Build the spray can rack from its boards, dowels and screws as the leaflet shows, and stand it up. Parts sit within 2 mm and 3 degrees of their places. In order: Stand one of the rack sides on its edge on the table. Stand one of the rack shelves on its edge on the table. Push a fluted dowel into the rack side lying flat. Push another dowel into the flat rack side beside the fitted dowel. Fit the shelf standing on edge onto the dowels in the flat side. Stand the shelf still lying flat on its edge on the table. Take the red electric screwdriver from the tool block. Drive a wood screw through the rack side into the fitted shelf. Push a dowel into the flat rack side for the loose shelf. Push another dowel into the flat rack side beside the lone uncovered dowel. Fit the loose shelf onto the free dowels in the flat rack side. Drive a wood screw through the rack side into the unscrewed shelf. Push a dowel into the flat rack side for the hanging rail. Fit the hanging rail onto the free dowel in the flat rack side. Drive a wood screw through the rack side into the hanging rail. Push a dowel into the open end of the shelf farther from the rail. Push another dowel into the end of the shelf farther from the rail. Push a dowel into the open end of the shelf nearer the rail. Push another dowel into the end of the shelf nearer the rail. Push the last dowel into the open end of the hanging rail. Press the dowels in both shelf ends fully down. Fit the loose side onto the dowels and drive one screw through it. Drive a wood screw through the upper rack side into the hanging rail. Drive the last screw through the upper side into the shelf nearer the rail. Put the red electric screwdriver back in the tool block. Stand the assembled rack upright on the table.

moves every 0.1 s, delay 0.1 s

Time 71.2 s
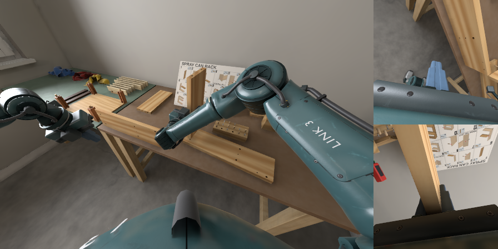C542 R506578366551500586414500551018e534528308 L411590328518593532587470539000e362539246 E500542

R495510502
R497507501
R499506500
R500505500
hold
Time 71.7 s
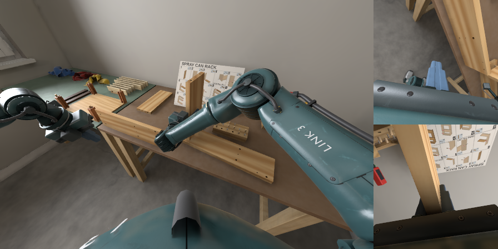C542 R505583366550501587413499550018e532532308 L411590328518593532587470539000e362539246 E500542

hold
hold
R500504500500500500500
R500508500
R500511500
R500514500
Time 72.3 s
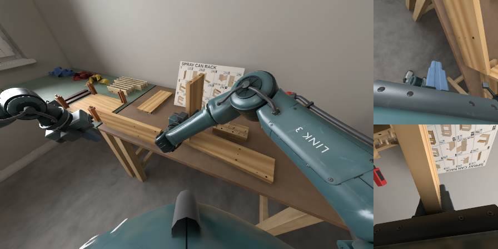C542 R505584367550501587413499550018e532533308 L411590328518593532587470539000e362539247 E500542

R500517500
R500519500
R500519500
hold
hold
